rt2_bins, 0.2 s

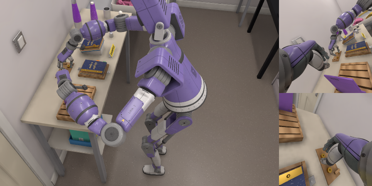R 629 -108 912, 0 0 -100, 72 69 0, 29, tips 15 25 124, 24 69 125, 6 69 125, -10 40 66. L 518 127 1056, 24 -39 -89, -47 75 -46, 13, tips 15 -33 124, 24 -61 125, 7 -61 125, -10 -40 66. Base. Camera 27 939 2012, 8 -64 -77, -99 -15 2

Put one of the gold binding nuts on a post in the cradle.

0 136 129 123 128 129 113 176 128 128 128 128 128 128 128 128 128 128 128 128 128 128 128 128 128 128 220 128 128 128 128 128 128 128 128 128 128 128 128 128 128 128
